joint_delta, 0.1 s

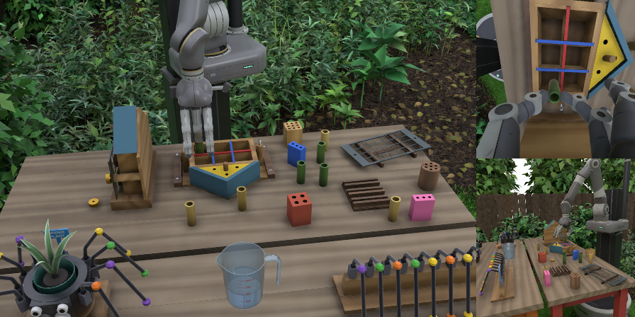R joints -10 12 -42 142 11 32 -36, 356 -166 123, 4 -2 -100, 94 -33 5, 18, tips 0 -24 175, 30 94 176, 0 18 177, -30 97 176. Torso joints 764. Base. Camera 1534 -568 863, -76 34 -56, 43 90 -4

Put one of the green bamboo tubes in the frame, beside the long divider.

R540531536503563468455486t500509497i500500500m500488495r500500500
